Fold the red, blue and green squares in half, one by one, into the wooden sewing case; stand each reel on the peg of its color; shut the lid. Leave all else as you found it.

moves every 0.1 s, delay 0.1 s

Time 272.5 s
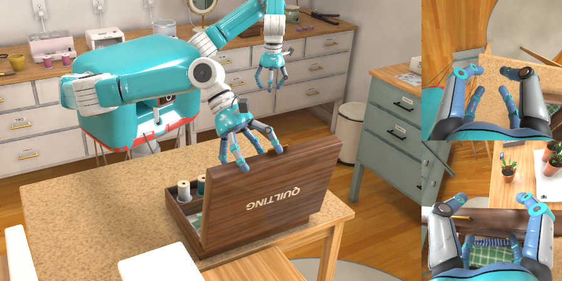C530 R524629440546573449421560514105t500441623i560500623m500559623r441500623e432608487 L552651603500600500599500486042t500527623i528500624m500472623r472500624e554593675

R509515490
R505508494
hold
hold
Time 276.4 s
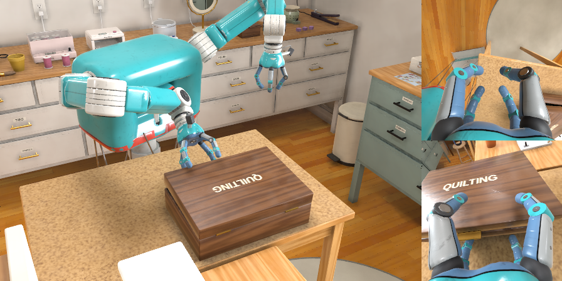C530 R494671504536557426428567516105t500441623i559500623m500559623r440500623e437611489 L552651603500600500599500486042t500527623i528500624m500472623r472500624e554593675

R499503501
R499502501
R500503500
R500503500r502500501
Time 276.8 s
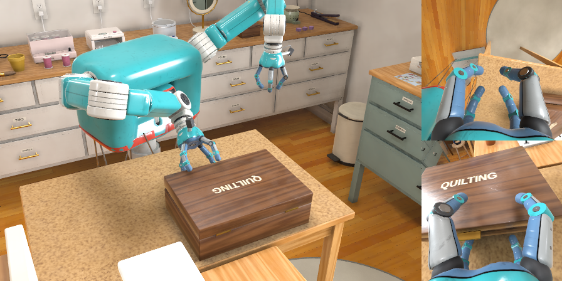C530 R494674504536557426428567516105t500441623i559500623m500559623r440500623e438613489 L552651603500600500599500486042t500527623i528500624m500472623r472500624e554593675

R499503501
R499503501
R499503500r502500500
R499503500r501500500
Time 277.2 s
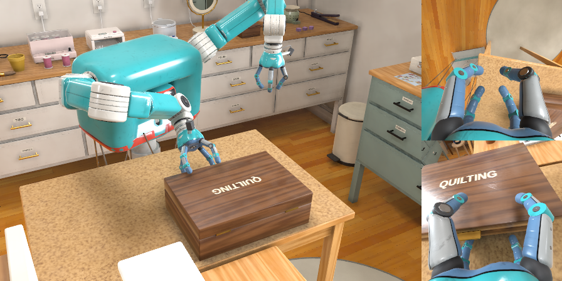C530 R494676504536557426428567516105t500441623i559500623m500559623r441500624e439614489 L552651603500600500599500486042t500527623i528500624m500472623r472500624e554593675

R500502501r499500500
R500501501
hold
hold
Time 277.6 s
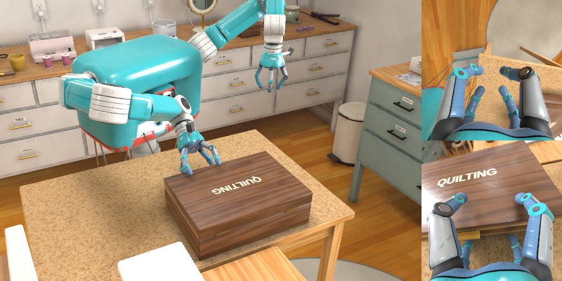C530 R494677504536557426428567516105t500441623i559500623m500559623r441500624e439615489 L552651603500600500599500486042t500527623i528500624m500472623r472500624e554593675

hold
R494497510502500501500e503491505
R490494519505500503500e504483508
R490481521509500505500e495477505
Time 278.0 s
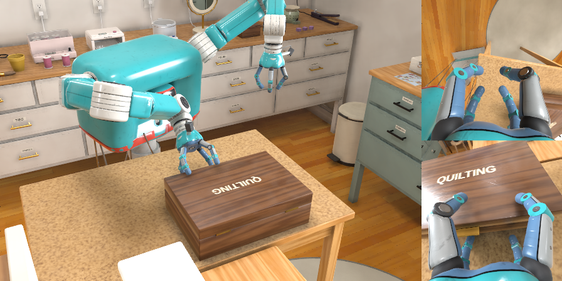C530 R492677506536559428427566518105t500441623i559500623m500559623r441500624e440614490 L552651603500600500599500486042t500527623i528500624m500472623r472500624e554593675

R492468516513500506500e482474499
R494459510516500507500
R496455506517500508500
R497454505517500509500
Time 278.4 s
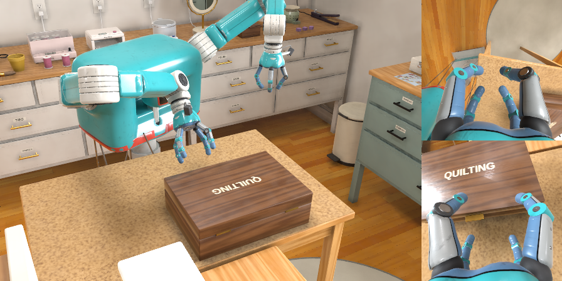C530 R489664513529575441421554530105t500441623i559500623m500559623r441500624e434603490 L552651603500600500599500486042t500527623i528500624m500472623r472500624e554593675

R498456505516500509500
R498464504513500507500
R498475503510500504500
R499486502505500502500
